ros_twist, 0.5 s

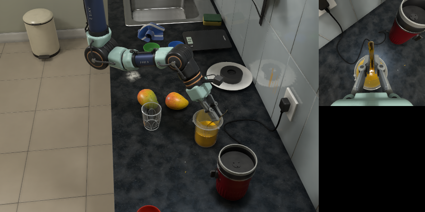R 365 -255 146, 50 -41 -76, -64 -77 0, 10. Camera 70 -1102 1004, 9 73 -68, 99 -12 0

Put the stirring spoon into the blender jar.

twist: {linear: {x: 0.000, y: 0.000, z: -0.004}, angular: {x: 0.00, y: 0.00, z: 0.00}}
gripper: {position: 0.000}
